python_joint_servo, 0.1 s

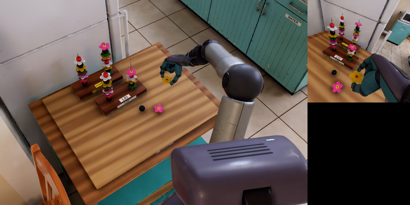R joints 51 36 16 87 42 53 -66, 546 -210 162, -3 37 -93, 98 17 3, 22, tips 15 20 124, 15 71 125, 6 44 67, -10 41 60, -21 40 54. Torso joints 664. Base. Camera -91 335 1141, 47 -35 -81, -58 -82 2
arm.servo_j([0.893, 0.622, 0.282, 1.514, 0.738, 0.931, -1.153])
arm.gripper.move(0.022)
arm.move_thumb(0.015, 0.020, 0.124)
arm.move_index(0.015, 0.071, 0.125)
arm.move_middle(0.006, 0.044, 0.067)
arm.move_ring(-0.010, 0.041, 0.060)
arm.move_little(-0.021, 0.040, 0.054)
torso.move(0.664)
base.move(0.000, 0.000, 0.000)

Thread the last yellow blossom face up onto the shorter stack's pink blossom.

arm.servo_j([0.773, 0.598, 0.273, 1.395, 0.693, 0.960, -0.966])
arm.gripper.move(0.008)
arm.move_thumb(0.015, 0.025, 0.123)
arm.move_index(0.015, 0.066, 0.124)
arm.move_ring(-0.011, 0.041, 0.060)
